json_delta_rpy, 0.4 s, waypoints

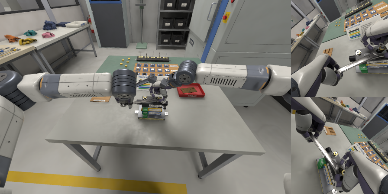R 546 -81 126, -10 10 -99, 80 60 -2, 21, tips 17 23 107, 18 71 108, 6 45 63, -10 43 56, -22 42 51. L 491 56 144, -2 -9 -100, -92 -38 5, 0, tips 13 -43 122, 17 -51 123, 7 -45 62, -10 -43 56, -22 -42 51. Base. Head -2 43. Camera 133 -3 532, 73 -3 -68, -4 -100 0

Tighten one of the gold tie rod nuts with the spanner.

{"right": {"position": {"x": 0.4, "y": -6.0, "z": 0.3}, "rotation": {"roll": 0.3, "pitch": 0.1, "yaw": 11.4}, "grip": 0.06, "thumb": {"thumb_x": 1.0, "thumb_y": 17.8, "thumb_z": -6.9}, "index": {"index_x": 2.1, "index_y": -17.1, "index_z": -8.2}, "middle": {"middle_x": 0.0, "middle_y": 0.0, "middle_z": -0.1}, "ring": {"ring_x": -0.3, "ring_y": -0.6, "ring_z": 0.6}, "little": {"little_x": 0.4, "little_y": -0.9, "little_z": 0.9}}, "left": {"position": {"x": -25.5, "y": -19.3, "z": 1.2}, "rotation": {"roll": -0.1, "pitch": -0.1, "yaw": 11.3}, "thumb": {"thumb_x": 7.4, "thumb_y": -34.5, "thumb_z": -20.8}, "index": {"index_x": 6.6, "index_y": 32.4, "index_z": -22.7}, "middle": {"middle_x": -0.1, "middle_y": 0.2, "middle_z": 0.6}, "ring": {"ring_x": -0.1, "ring_y": -0.2, "ring_z": -0.5}, "little": {"little_x": 0.7, "little_y": 0.9, "little_z": 0.6}}, "base": {"forward": 0.3, "left": 0.9, "turn_left": 0.0}}
